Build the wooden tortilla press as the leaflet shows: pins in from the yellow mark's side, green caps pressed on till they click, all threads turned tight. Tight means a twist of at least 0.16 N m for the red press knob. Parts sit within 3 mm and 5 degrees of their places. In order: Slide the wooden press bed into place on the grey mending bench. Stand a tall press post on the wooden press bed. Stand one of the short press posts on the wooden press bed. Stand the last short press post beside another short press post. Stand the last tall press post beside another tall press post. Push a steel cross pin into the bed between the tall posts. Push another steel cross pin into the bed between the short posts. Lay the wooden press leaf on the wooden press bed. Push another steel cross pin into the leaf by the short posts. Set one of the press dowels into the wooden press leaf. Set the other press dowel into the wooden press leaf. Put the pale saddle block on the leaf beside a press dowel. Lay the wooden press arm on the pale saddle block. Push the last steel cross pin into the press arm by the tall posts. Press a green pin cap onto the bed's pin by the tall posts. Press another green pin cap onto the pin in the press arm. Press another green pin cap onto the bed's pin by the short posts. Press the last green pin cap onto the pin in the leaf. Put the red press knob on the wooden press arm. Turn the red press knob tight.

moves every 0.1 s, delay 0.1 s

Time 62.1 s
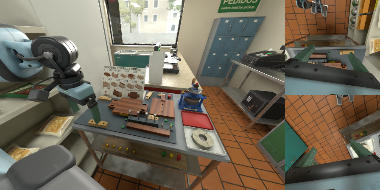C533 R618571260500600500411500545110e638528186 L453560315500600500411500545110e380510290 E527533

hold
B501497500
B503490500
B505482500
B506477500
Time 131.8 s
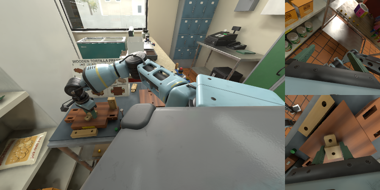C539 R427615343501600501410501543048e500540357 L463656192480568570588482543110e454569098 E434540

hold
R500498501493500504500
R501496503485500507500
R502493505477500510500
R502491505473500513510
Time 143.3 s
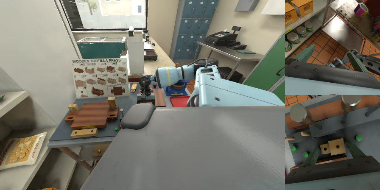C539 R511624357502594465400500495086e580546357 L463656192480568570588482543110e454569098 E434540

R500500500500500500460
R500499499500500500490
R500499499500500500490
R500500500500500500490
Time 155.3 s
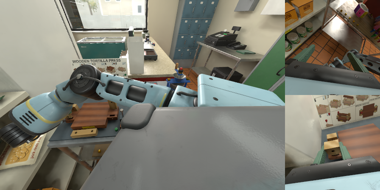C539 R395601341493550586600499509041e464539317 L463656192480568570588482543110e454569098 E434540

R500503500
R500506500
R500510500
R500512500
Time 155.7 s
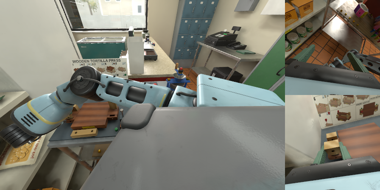C539 R395604341493550586600499509041e464541317 L463656192480568570588482543110e454569098 E434540

R500512500
R500512500
R500511500
R500508500
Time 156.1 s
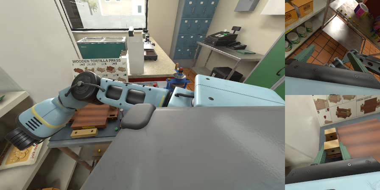C539 R395609341493550586600499509041e464544316 L463656192480568570588482543110e454569098 E434540

R500505500
hold
R500502500499500500500
hold
hold
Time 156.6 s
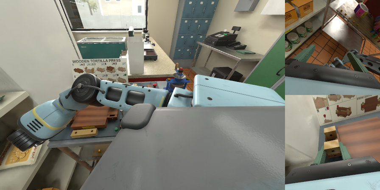C539 R395610341493550586600500509041e463545316 L463656192480568570588482543110e454569098 E434540

R500503500499500500512
hold
hold
R500499500
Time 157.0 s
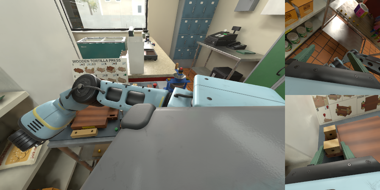C539 R395611341493551586600499509053e464545316 L463656192480568570588482543110e454569098 E434540

hold
hold
hold
R500495500
R500489500
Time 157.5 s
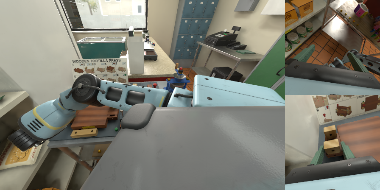C539 R395610341493551586600500509053e464545316 L463656192480568570588482543110e454569098 E434540

R500480500
R501475501
R505476504495503501500
R512482510490507502500
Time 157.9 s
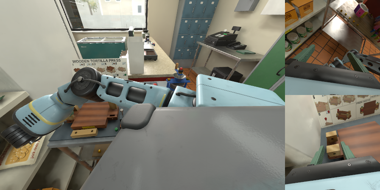C539 R396601341493552585600500508053e465538320 L463656192480568570588482543110e454569098 E434540

R520489517483513503500
R528496522477519504540
R534497525475522505540
R537497526476522506540
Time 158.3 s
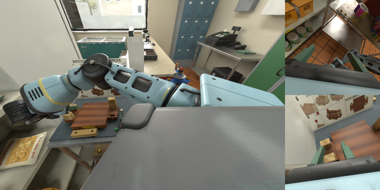C539 R406597349507574567599505485063e475533334 L463656192480568570588482543110e454569098 E434540

R541495528478522506531
R544493531481521507500
R543492529483522508500
R542491527483524508500
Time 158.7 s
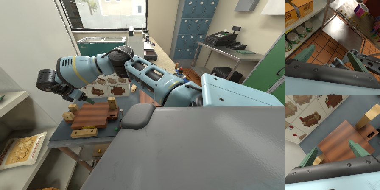C539 R424595362515592536588505452101e494532352 L463656192480568570588482543110e454569098 E434540

R541491525484525509500
R542491525485525510500
R545490528488522509500
R547489531492517507500
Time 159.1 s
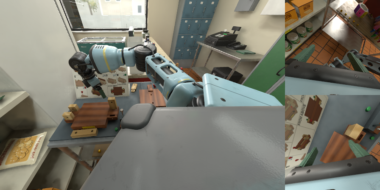C539 R443591373509599509563501423101e518533364 L463656192480568570588482543110e454569098 E434540

R550489533494515506500
R551490535495514506500
R550493536495516507500
R547495536496518508500
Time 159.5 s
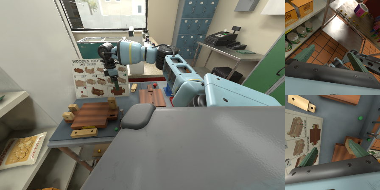C539 R464586388500600498543499410101e541536367 L463656192480568570588482543110e454569098 E434540

R543501539497518509500
R537507542498517509500
R529511548498518510500
R519514552499519511500
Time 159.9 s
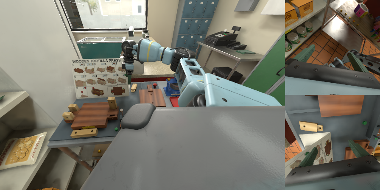C539 R482587406485599496517498402101e556539366 L463656192480568570588482543110e454569098 E434540

R510526550501518510500
R504538543501514508500
R502543532501511506500e485506503
R501542522502509505500
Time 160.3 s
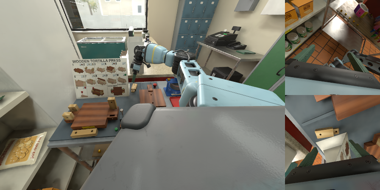C539 R487600426470596501493499400101e552542366 L463656192480568570588482543110e454569098 E434540

R499530511502505504500
R498519503
R499508500
hold
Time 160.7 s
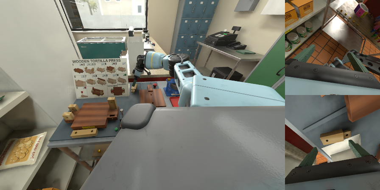C539 R487612431466594504487500401101e550544367 L463657192480568570588482543110e454569098 E434540

hold
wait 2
R499500500
R499501500
R499504499
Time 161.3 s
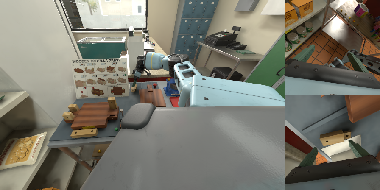C539 R487612431466594504487500401101e550544367 L463657192480568570588482543110e454569098 E434540

R498509499
R497514499
R497517500
R497515500
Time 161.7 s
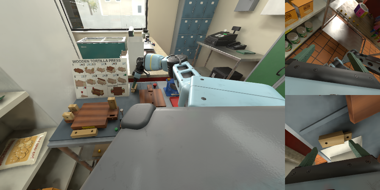C539 R486616430467594504487500401101e548546367 L463657192480568570588482543110e454569098 E434540

R498511500
R499505500
hold
R500500500
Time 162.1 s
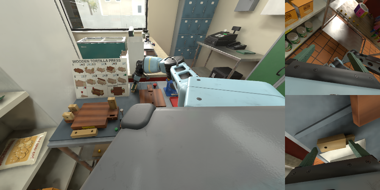C539 R485620430466594504487500401101e546547367 L463657192480568570588482543110e454569098 E434540

R500500500500500499460
R500500500500500499460
R500500500500500500460
R500500500500500500460
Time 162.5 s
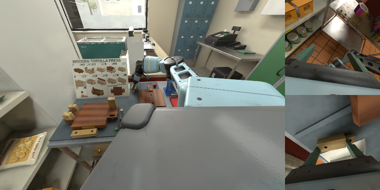C539 R485620430467594504487500401084e546547367 L463657192480568570588482543110e454569098 E434540

R500500500500500500490
R500500500500500500490
R500500500500500500490
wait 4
R500493500
R500484499500499500500
R501474494501495499500
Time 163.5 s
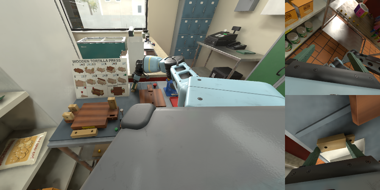C539 R485617430467594504488500401084e547546367 L463657192480568570588482543110e454569098 E434540

R504466486501488499500
R507460476502479498500
R509458467503471498500
R507461464503466498500
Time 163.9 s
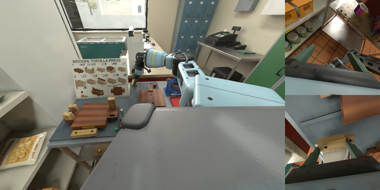C539 R488601420469595498518504402084e558542365 L463657192480568570588482543110e454569098 E434540

R503468465502465498500
R494480468502464499500
R486491473503464499500
R481498477504463499500
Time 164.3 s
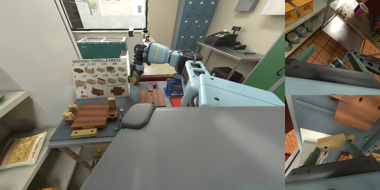C539 R486591406475596487566507425084e560541365 L463657192480568570588482543110e454569098 E434540

R482502482504464500500
R483503484503465500500e481496504
R482504484503464500500e479494503
R479504482503464501500
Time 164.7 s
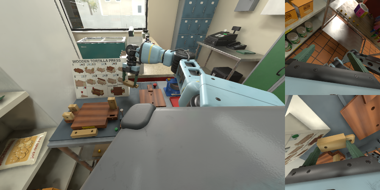C539 R478592399485597481595510471084e551539366 L463656192480568570588482543110e454569098 E434540

R476505479503465501500
R474505477503465501500
R473505476504465500500
R470505474504465500500
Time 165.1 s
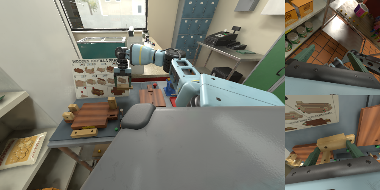C539 R467594389495598480596510525084e540539367 L463657192480568570588482543110e454569098 E434540

R467505472503465500500
R467505471502465500500e465495496
R467504471503465499500e464495494
R471503474503465499500e466497493
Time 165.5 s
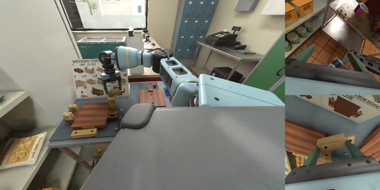C539 R452596376505599485569507572084e524537365 L463657192480568570588482543110e454569098 E434540

R477505477503466498500
R481504478503465497500
R483504477502465496500
R483505473502465496500
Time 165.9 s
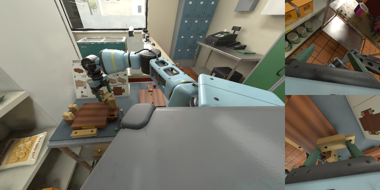C539 R443598366516599494523502597084e511537362 L463657192480568570588482543110e454569098 E434540

R483506469502465495500
R481508463503465494500
R480509458503465493500
R480511460503468492500
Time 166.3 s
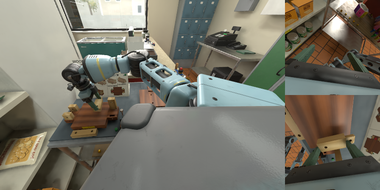C539 R435602350524597509470498595084e498538355 L463657192480568570588482543110e454569098 E434540

R482511467502473493500e467500478
R488510480501483495500
R494508490500492498500
R499505497500497499500
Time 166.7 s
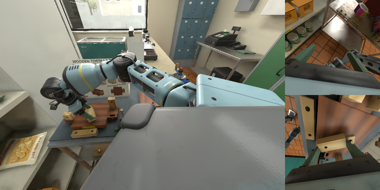C539 R429606340528594519444500583084e488539348 L463657192480568570588482543110e454569098 E434540

hold
hold
hold
hold
R500506501
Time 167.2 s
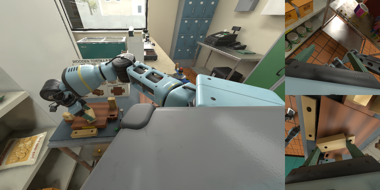C539 R429607340528594519443500582084e487539348 L463657192480568570588482543110e454569098 E434540

R500512501
R501509500
hold
hold
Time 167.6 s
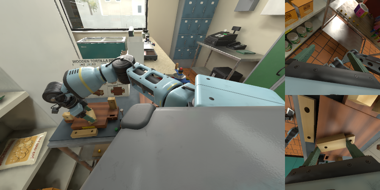C539 R430610340528594519443500582084e487541348 L463657192480568570588482543110e454569098 E434540

hold
R500501500500500500516
hold
hold
hold
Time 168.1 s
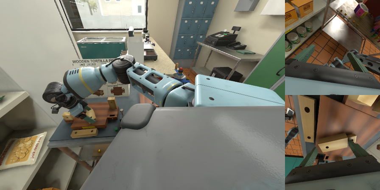C539 R430610340528594519443500582100e487541348 L463657192480568570588482543110e454569098 E434540

hold
hold
R500495500
R500488500500499500500
R501483500501494500500
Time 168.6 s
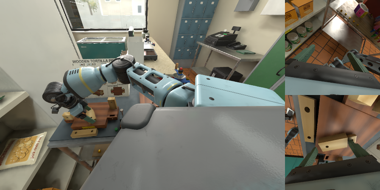C539 R430608340528594520443500582100e488539348 L463657192480568570588482543110e454569098 E434540

R503483499502487500500
R504487497503478500500
R504493495504469499460
R504497495506465498460
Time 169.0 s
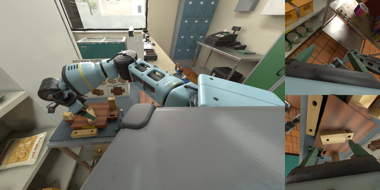C539 R431602339521593529424497565099e490535350 L463657192480568570588482543110e454569098 E434540

R504497494506464499466
R504497494507464499500
R504497494508465499500e511488506
R504497494509465499500
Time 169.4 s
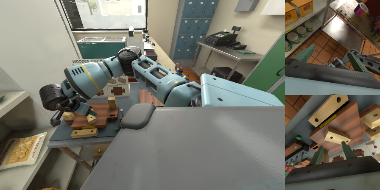C539 R432601337505590544402495521058e494533352 L463657192480568570588482543110e454569098 E434540

R503496493509466500500
R503497493510467500500
R502499493511469500500
R501505495509476500500
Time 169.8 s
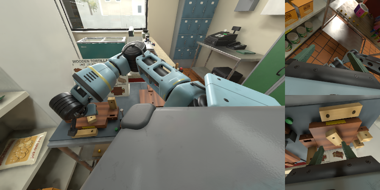C539 R434599334479583553405497468058e499529355 L463656192480568570588482543110e454569098 E434540

R500511497506483500500
R499513500503491501500
R499512502
R500508501500500500500
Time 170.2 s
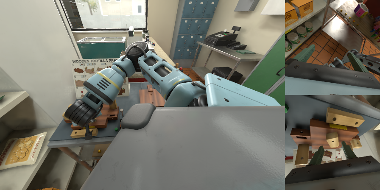C539 R434604333464577553418500443058e501531357 L463656192480568570588482543110e454569098 E434540

hold
R500500500
hold
hold
R497503502500501500500
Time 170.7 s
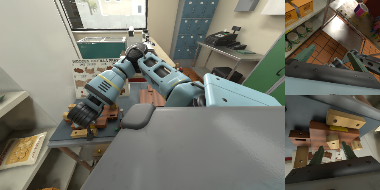C539 R434605333464577553418501443058e501532357 L463656192480568570588482543110e454569098 E434540

R495508504
R494513505500502500500
R494516506
R496515505
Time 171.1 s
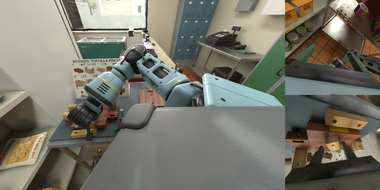C539 R432609335465577554416501445058e499535356 L463656192480568570588482543110e454569098 E434540

R498511504
R499506502
hold
hold
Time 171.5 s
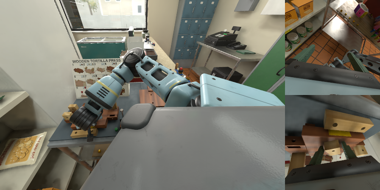C539 R431613336465577554416501445058e499536356 L463656192480568570588482543110e454569098 E434540

R500500500500500500460
R500500500500500500460
R500500500500500500460
R500500500500500500460
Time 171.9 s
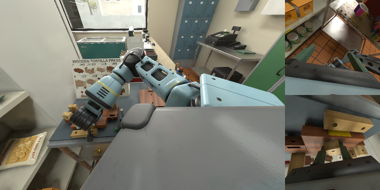C539 R431613336465577554416501445041e499536356 L463656192480568570588482543110e454569098 E434540

R500500500500500500490
R500500500500500500490
R500500500500500500490
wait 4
R500493500e501493500
R500484500499500500500e504487501
R502474501495501500500
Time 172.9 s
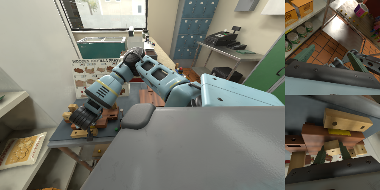C539 R431610336465577553416500445041e499534356 L463657192480568570588482543110e454569098 E434540

R506469503489502499500
R512469505479503498500
R517472505471505497500
R522477506467506495500
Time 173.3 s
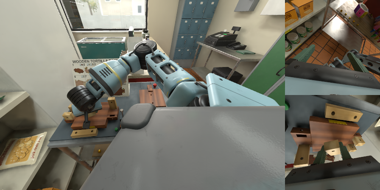C539 R436597338470590530414487451041e515529362 L463657192480568570588482543110e454569098 E434540

R525483507467506494500
R527488507467507492500
R527492507467507490500
R524493505467507489500
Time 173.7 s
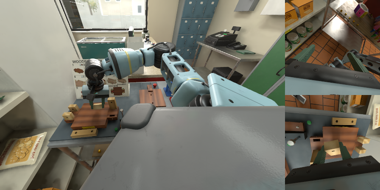C539 R447591341482597484407478470041e532533366 L463657192480568570588482543110e454569098 E434540

R520493503468506487500
R517494502469505486500
R514495502470505485500
R511499502473504485500e487506499
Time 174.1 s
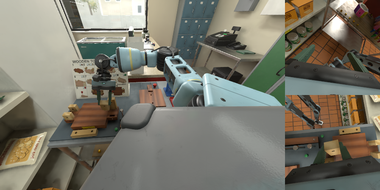C539 R454589342495584447402486486041e534536367 L463657192480568570588482543110e454569098 E434540

R509503503477503486500e482509499
R505505503485502491500e487509499
R503507502493501495500
hold
